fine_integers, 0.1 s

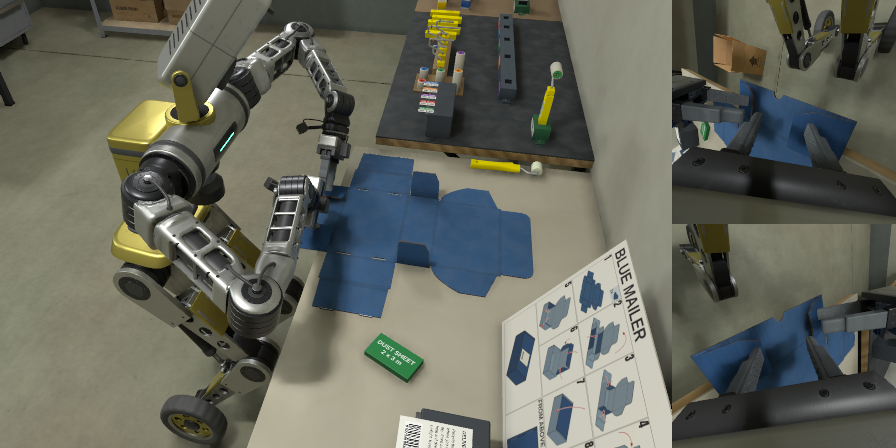R 291 56 830, 2 64 -77, 3 77 64, 60. L 284 156 829, -3 -64 -76, 3 76 -64, 60. Base. Camera 579 -882 1658, -19 72 -66, 97 24 -1
29123,5597,83048,527,29424,10626,5994,28383,15633,82940,-596,-29376,10727,5976,0,0,0

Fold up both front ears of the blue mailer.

29104,5537,82364,530,29412,10620,6010,28383,15621,82350,-596,-29442,10546,5999,-3,3,1
